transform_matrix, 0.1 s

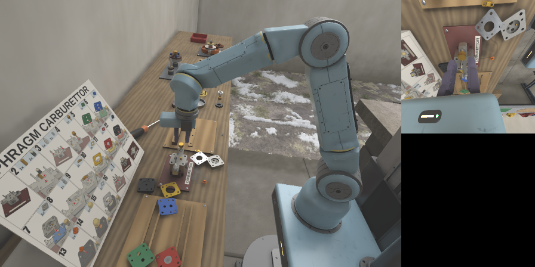R 536 -44 112, 0 0 -100, -99 -17 0, 22. Camera 453 536 579, 5 -80 -60, -99 -12 8
matrix: 0.172 -0.985 0.001 0.536 -0.985 -0.172 0.003 -0.044 -0.003 -0.002 -1.000 0.112; gripper: 0.022

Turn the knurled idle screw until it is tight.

matrix: 0.171 -0.985 0.001 0.536 -0.985 -0.171 0.005 -0.044 -0.005 -0.001 -1.000 0.108
